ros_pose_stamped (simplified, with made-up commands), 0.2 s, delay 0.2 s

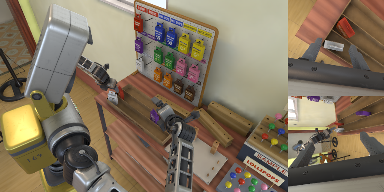R 405 -126 356, 23 85 -47, 26 -52 -81, 110. L 374 342 126, 34 25 -91, 60 -80 0, 66. Base. Camera 57 -579 1002, 36 61 -70, 85 -52 -1
right_pose: {position: {x: 0.4048, y: -0.1255, z: 0.3557}, orientation: {x: -0.855, y: -0.057, z: -0.167, w: 0.487}}
right_gripper: {position: 0.1100}
left_pose: {position: {x: 0.3739, y: 0.3424, z: 0.1259}, orientation: {x: -0.927, y: -0.306, z: -0.206, w: 0.068}}
left_gripper: {position: 0.0665}
base: {forward: 0.0000, left: 0.0000, turn_left: 0.000}

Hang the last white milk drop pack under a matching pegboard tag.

right_pose: {position: {x: 0.4050, y: -0.1256, z: 0.3556}, orientation: {x: -0.855, y: -0.057, z: -0.166, w: 0.487}}
left_pose: {position: {x: 0.3735, y: 0.3434, z: 0.0746}, orientation: {x: -0.926, y: -0.310, z: -0.205, w: 0.069}}
base: {forward: -0.0001, left: 0.0000, turn_left: 0.000}
